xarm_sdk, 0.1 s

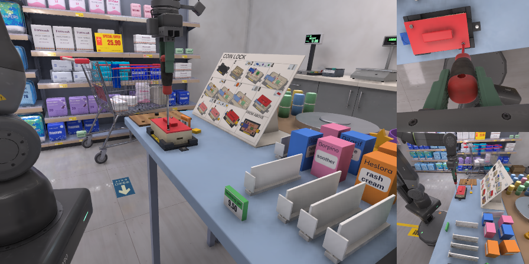R 379 187 225, 1 1 -100, 30 -95 0, 31. Base. Camera 370 -440 266, 14 93 -33, 99 -14 3
arm.set_servo_cartesian([378.6, 186.6, 225.1, -179.7, -0.5, 17.5])
arm.set_gripper_position(241)
base.move(0.0, 0.0, 0.0)

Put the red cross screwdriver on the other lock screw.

arm.set_servo_cartesian([378.5, 187.1, 222.9, -179.7, -0.5, -9.5])
arm.set_gripper_position(0)
base.move(0.1, 0.0, 0.0)
